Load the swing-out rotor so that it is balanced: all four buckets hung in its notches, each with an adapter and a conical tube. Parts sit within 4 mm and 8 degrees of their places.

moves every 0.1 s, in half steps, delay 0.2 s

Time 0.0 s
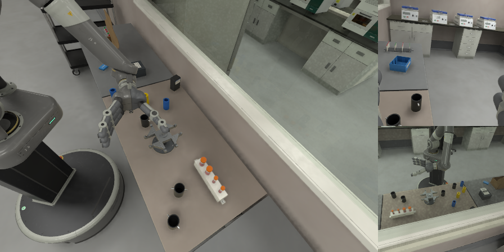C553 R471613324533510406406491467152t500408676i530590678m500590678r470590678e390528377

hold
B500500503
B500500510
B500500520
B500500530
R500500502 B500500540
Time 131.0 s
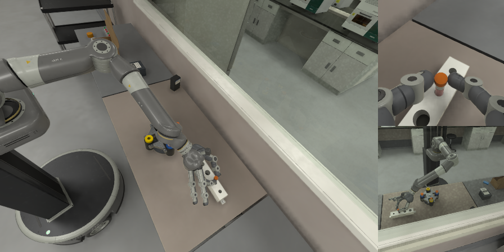C553 R547675315574554460453500412016t500479676i530623659m500519678r470625657e427602403

Rt500503498i500499500m500494497r500496503
R500498500t500506497i500495504m500489495r500493506
R500486500i500492506r500493506
R500470500t500507498i500493505r500492506
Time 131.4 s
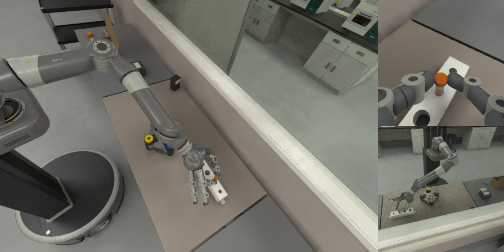C553 R547675315574555460453500412014t500480675i530620661m500517678r470623658e427602403

R494452500i500495503r500492506
R486440501t500506498i500499501r500492506
R462436501500502500500r500492505e476442520
R436442503i500503498r500492505e461446535
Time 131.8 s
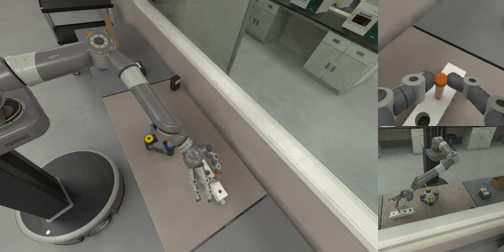C553 R547667315574554460453500412013t500481675i530606672m500517677r470613666e426596404

R419452508500504500500r500492505
R413462512r500492505
R411470515500504500500i500501499r500492504
R410474521
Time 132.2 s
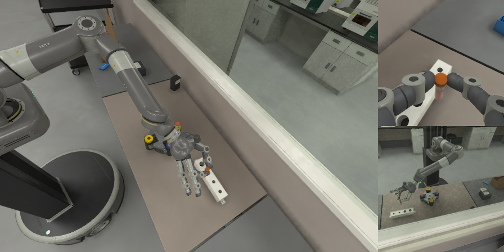C553 R532655317573554459451500413013t500481675i530607671m500517677r470604672e418586411

R412478528500504500500
R411482534r500496501
R413484538500504502500
R417488544500504502500e415470540
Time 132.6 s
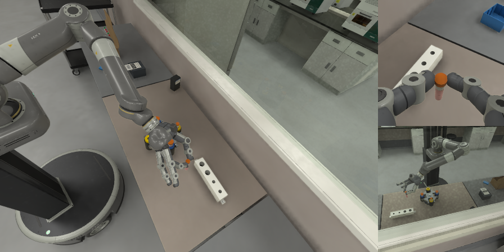C553 R512649322573554457449500414013t500481675i530603673m500517677r470597675e404581422

R420490550500504500500e409468535
R424492557500504500500
R427494563500504500500
R431496567500504500500
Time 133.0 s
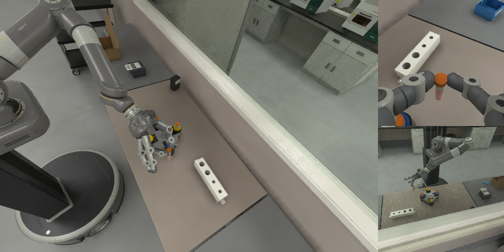C553 R493647332572554456447500415013t500481675i530603673m500517677r470594676e385576431

R435500569500504502500
R441502572500504502500
R453506567
R464510555500502500500
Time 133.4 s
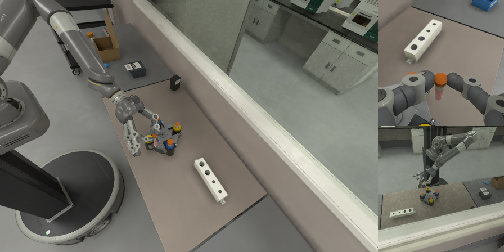C553 R478646346570554454445500416013t500481675i530603673m500517677r470594676e362568434

R475514538500502500500
R486514525
R495508512
R498504504
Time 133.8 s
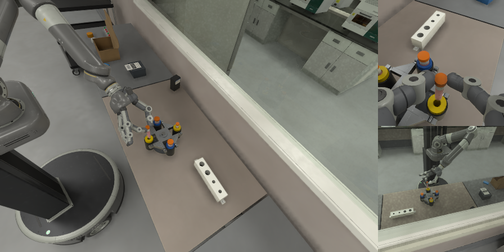C553 R471648357570554453444500417013t500481675i530603673m500517677r470594676e349561432

hold
hold
R502504500496500500500
R504512498494500500500
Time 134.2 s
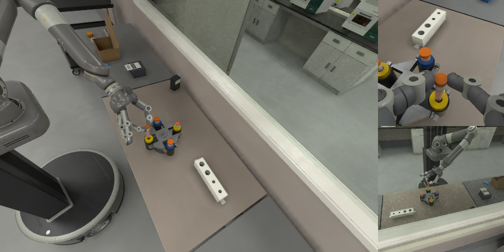C553 R470649358570554453444500417013t500481675i530603673m500517677r470594676e348561432

R502520500
R500526500498500500500
R500530500
R500534500
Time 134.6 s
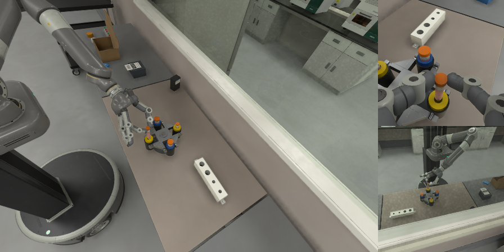C553 R470652358570553452444498417013t500481675i530603673m500517677r470594676e348565434

R500536500
R500534500
R500530500
R500524498
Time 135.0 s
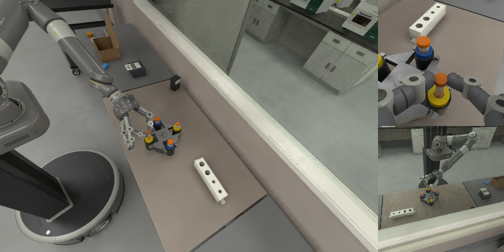C553 R470660358570552451444498417013t500481675i530603673m500517677r470594676e349575437

R500516500
R500510500500500500500
R500506500
hold
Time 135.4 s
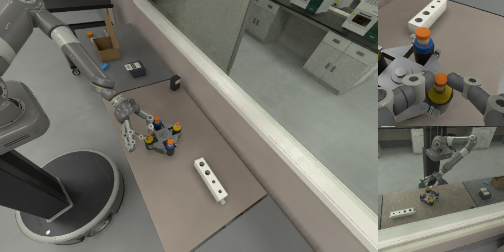C553 R471665358570552451444498417013t500481675i530603673m500517677r470594676e349581439

hold
R500498500t500504499i500504498m500492498
Rt500501499i500501499m500497499
R500498500t500499500i500499500m500501500
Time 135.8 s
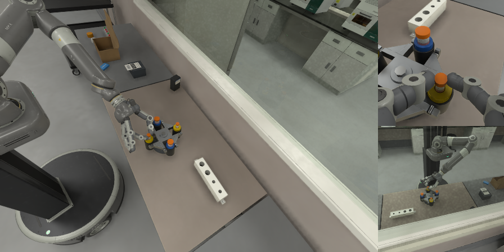C553 R470665358570552451444498417013t500481675i530603673m500517677r470594676e349582439

R500496500t500498500i500499501m500502500
Rt500498500
R500496500
R500490500i500502499m500501500r500504498
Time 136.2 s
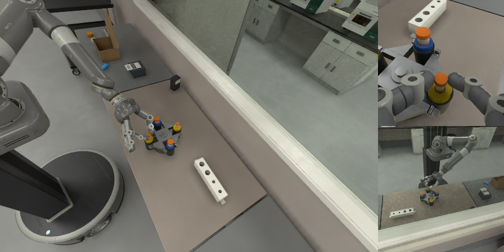C553 R470664358570552451444498417017t500479675i530604673m500519678r470594676e349582439

R500482500t500496500i500510493m500505500r500516492
R498468500t500489500i500510493m500512500r500520489
R494454502i500514489r500517490
R485442509502500498500t500491500i500512491m500508500r500516489
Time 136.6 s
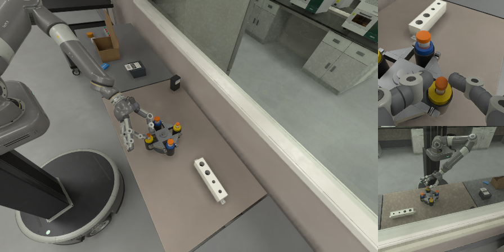C553 R470661358570553451444498417022t500476675i530608670m500521678r470603672e349579439

R479438516i500509493m500504500
R473448518r500508493
R475462518500502498500i500505496r500504497
R479476514i500505496
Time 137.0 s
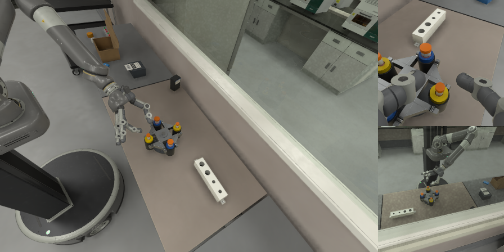C553 R467649360570553452444499417042t500467675i530618663m500531678r470621660e344563433

R483486511502500498500i500505496
R492494505i500504496
R498498502500500500500
Ri500502498
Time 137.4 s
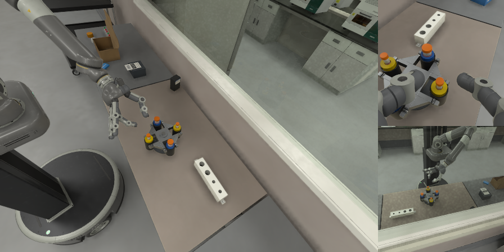C553 R462644363571552452444501417043t500466675i530622659m500532678r470625657e337553427

hold
hold
hold
hold
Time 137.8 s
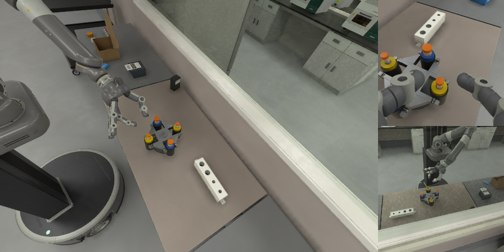C553 R462644363570552452444500417043t500466675i530625657m500532678r470624657e337552427

hold
hold
hold
hold
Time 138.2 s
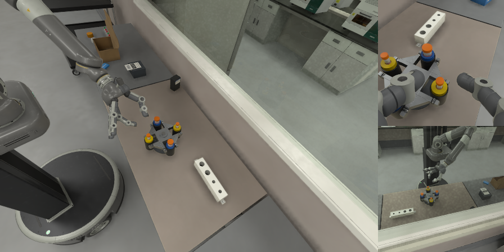C553 R462644363570552452444500417043t500466675i530625657m500532678r470624657e337552427

hold
hold
hold
hold
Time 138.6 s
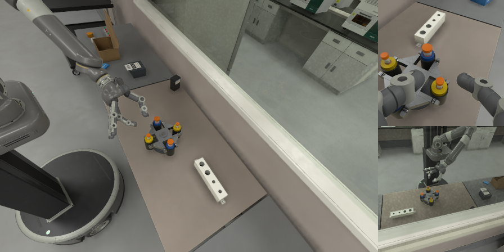C553 R462644363570552452444500417043t500466675i530625657m500532678r470624657e337552427

done
